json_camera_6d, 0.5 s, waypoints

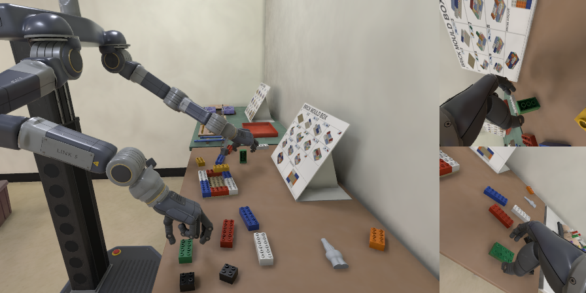R -79 226 633, 3 95 32, 100 -6 7, 58, tips 15 10 124, 24 84 126, 7 83 125, -10 40 66, -21 39 59. L 109 12 1154, 4 43 90, -100 3 3, 58, tips 15 -10 125, 24 -83 125, 6 -84 125, -10 -40 66, -22 -39 60. Base. Camera 465, -3 -95 -32
{"right": {"position": [-0.079, 0.226, 0.633], "rotation": [-0.081, -0.318, 0.945, 0.996, -0.057, 0.066], "gripper": 0.058, "thumb": [0.015, 0.010, 0.124], "index": [0.024, 0.084, 0.126], "middle": [0.007, 0.083, 0.125], "ring": [-0.010, 0.040, 0.066], "little": [-0.021, 0.039, 0.059]}, "left": {"position": [0.109, 0.012, 1.154], "rotation": [0.016, 0.904, -0.426, -0.999, 0.032, 0.029], "gripper": 0.058, "thumb": [0.015, -0.010, 0.125], "index": [0.024, -0.083, 0.125], "middle": [0.006, -0.084, 0.125], "ring": [-0.010, -0.040, 0.066], "little": [-0.022, -0.039, 0.060]}, "base": [0.000, 0.000, 0.000]}

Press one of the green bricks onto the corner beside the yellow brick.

{"right": {"position": [-0.079, 0.226, 0.633], "rotation": [-0.081, -0.317, 0.945, 0.996, -0.057, 0.066], "gripper": 0.059, "thumb": [0.015, 0.010, 0.124], "index": [0.024, 0.084, 0.126], "middle": [0.007, 0.083, 0.125], "ring": [-0.010, 0.040, 0.065], "little": [-0.021, 0.039, 0.060]}, "left": {"position": [0.108, 0.002, 1.150], "rotation": [0.016, 0.901, -0.434, -0.999, 0.030, 0.027], "gripper": 0.058, "thumb": [0.015, -0.010, 0.125], "index": [0.024, -0.083, 0.125], "middle": [0.006, -0.084, 0.125], "ring": [-0.010, -0.040, 0.066], "little": [-0.021, -0.039, 0.060]}, "base": [0.000, 0.000, 0.000]}
